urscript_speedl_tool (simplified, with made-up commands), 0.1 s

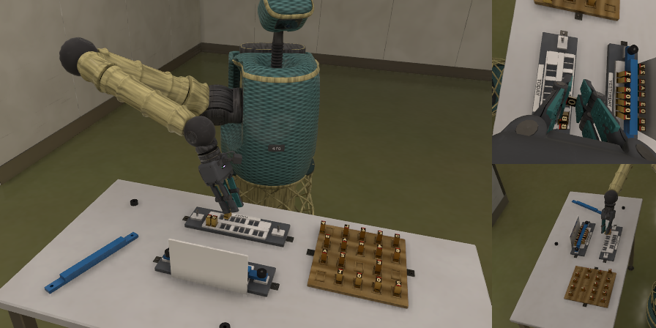R -26 714 1034, 39 90 -21, -45 -1 -89, 18. Base. Camera 1703, 1 49 87, 100 -2 0

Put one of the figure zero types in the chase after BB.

speedl(in_tool([-0.050, -0.023, -0.004, 0.20, -0.01, -0.43]), a=5)
rq_move(255)
set_base([0.000, 0.000, 0.00])
